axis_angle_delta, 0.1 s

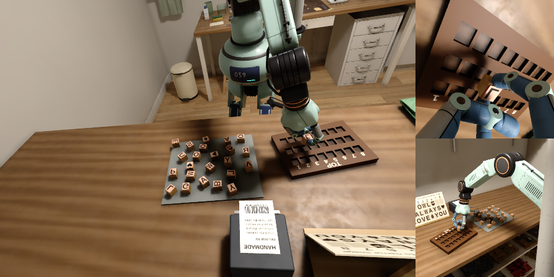R 530 277 882, -17 24 -96, -42 86 29, 29, tips 0 28 102, 17 9 146, -18 8 146. Camera 1024 230 1356, -64 -35 -68, -32 93 -17

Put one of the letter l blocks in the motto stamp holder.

position: 0.1 0.1 -1.0; rotation: -0.85 -0.52 -0.01 0.7; gripper: 1.4; thumb: 0.0 0.0 -0.1; index: -1.1 -0.2 -0.5; middle: 1.2 -0.1 -0.5
